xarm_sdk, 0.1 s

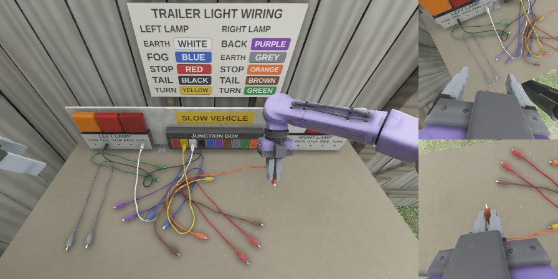R 453 -200 119, -49 -4 -87, -7 100 -1, 12. L 376 407 300, 32 -21 -92, -55 -84 0, 80. Base. Head 0 46. Camera 131 1 621, 69 1 -72, 1 -100 0
right.set_servo_cartesian([452.7, -199.7, 118.7, -179.5, -29.5, -176.3])
right.set_gripper_position(104)
left.set_servo_cartesian([375.7, 407.2, 300.4, 179.7, -22.4, -32.9])
left.set_gripper_position(724)
base.move(0.0, 0.0, 0.0)
head.move(0.5, 46.4)

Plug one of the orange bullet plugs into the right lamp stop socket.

right.set_servo_cartesian([464.7, -226.2, 132.6, -180.1, -29.6, -201.5])
right.set_gripper_position(1)
left.set_servo_cartesian([375.6, 407.1, 300.5, 179.7, -22.3, -32.9])
base.move(0.2, 0.0, 0.0)
